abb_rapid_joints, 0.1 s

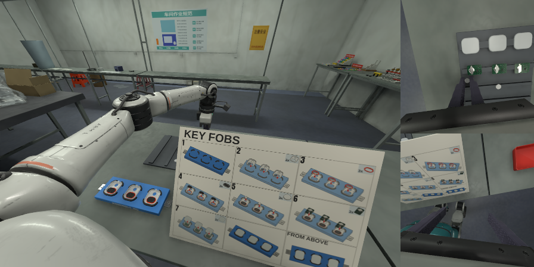R joints 131 51 -87 119 -50 106 -106, 300 -200 1072, 0 0 -100, 0 -100 0, 128. L joints 91 29 -92 45 -88 89 -52, 624 309 842, 0 0 -100, -93 -37 0, 15. Torso joints 274. Base. Camera 145 47 1261, 70 44 -57, 53 -85 0
T_ROB_R: MoveAbsJ [130.6,51.2,-87.4,119.1,-49.9,105.9,-105.7], vmax, fine, tool0;
T_ROB_R: g_MoveTo 128.0;
T_ROB_L: MoveAbsJ [91.2,28.9,-92.4,45.1,-87.9,89.5,-51.8], vmax, fine, tool0;
T_ROB_L: g_MoveTo 14.8;
Set_torso [274.3];
Set_base [0.0,0.0,0.0];

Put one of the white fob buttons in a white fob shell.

T_ROB_L: MoveAbsJ [92.6,29.5,-92.2,46.0,-87.6,91.0,-51.5], vmax, fine, tool0;
T_ROB_L: g_MoveTo 13.3;
Set_base [-0.2,0.0,0.0];
